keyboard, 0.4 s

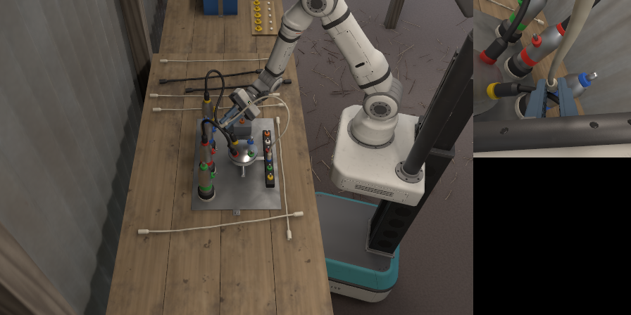R -38 1067 1022, -70 32 -63, -58 -77 26, 14. Base. Camera 2057, 0 77 63, 100 0 0

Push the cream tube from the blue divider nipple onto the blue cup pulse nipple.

> a15 f10 s1 x14
